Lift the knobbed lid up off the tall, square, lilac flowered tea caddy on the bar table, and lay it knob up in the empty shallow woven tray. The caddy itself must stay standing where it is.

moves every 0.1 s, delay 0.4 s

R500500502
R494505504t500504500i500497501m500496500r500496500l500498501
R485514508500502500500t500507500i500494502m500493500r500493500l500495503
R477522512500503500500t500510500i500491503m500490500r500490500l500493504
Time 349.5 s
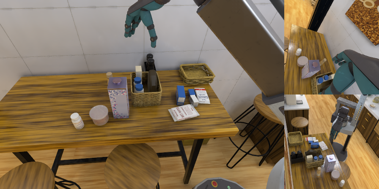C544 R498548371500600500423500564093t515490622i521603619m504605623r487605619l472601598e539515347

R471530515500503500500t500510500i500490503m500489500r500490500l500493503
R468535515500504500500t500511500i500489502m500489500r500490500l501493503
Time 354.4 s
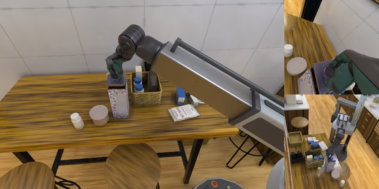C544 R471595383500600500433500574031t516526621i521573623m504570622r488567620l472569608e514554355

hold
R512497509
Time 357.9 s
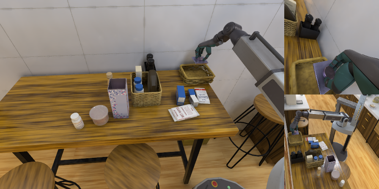C544 R596625467500600500429500570031t516526621i521573623m504570622r488567620l472569608e623584427

hold
hold
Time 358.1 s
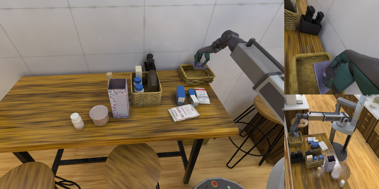C544 R596634467500600500429500570031t516526621i521573623m504570622r488567620l472569608e624590427

hold
hold
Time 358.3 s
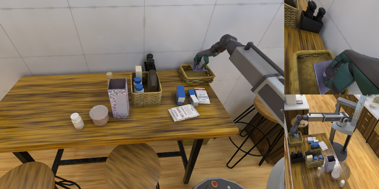C544 R596636468500600500429500570031t516526621i521573623m504570622r488567620l472569608e624591426

R498500499
hold
hold
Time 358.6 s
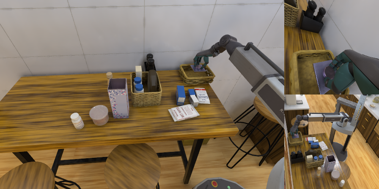C544 R596636468500600500429500570031t516526621i521573623m504570622r488567620l472569608e624591426

hold
R499508500
R499518500
